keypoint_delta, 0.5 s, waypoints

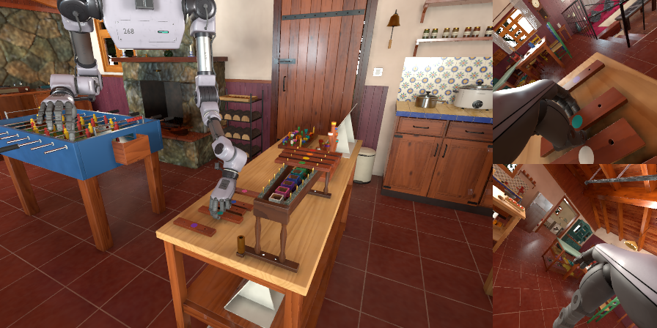R -533 205 758, 16 87 -47, 42 -49 -76, 96, tips 15 -12 123, 26 105 124, 5 106 125, -16 106 122, -40 102 103. L -107 558 867, 0 100 -1, 46 1 89, 36, tips 15 -22 124, 23 -73 125, 5 -73 125, -11 -40 66, -27 -38 59. Base. Camera 574, 0 38 92, 100 1 0

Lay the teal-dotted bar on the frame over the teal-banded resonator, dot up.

Rt500500500r500500500 L500500500490500482509500519t501485497i499510499m500507499r500500498l500500498 B500500500
